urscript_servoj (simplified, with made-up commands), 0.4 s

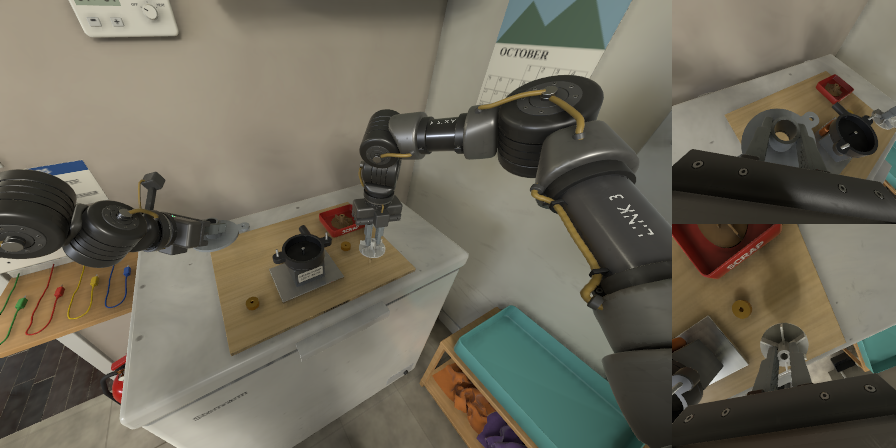R joints 110 18 -120 79 -70 23 -30, 608 -206 96, 0 0 -100, 0 -100 0, 16. L joints 118 42 -122 122 -29 -29 -50, 614 171 195, 72 -39 -57, -47 -88 0, 32. Torso joints 691. Base. Camera 135 -16 549, 77 -15 -62, -19 -98 0
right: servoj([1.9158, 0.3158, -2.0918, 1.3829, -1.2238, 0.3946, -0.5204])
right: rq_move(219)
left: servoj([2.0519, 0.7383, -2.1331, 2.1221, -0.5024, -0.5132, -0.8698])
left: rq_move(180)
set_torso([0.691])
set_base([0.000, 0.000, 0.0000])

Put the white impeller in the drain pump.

right: servoj([2.0764, 0.2145, -2.1296, 1.3449, -1.2530, 0.5764, -0.4890])
right: rq_move(255)
left: servoj([2.0523, 0.7402, -2.1332, 2.1225, -0.5019, -0.5124, -0.8709])
left: rq_move(255)
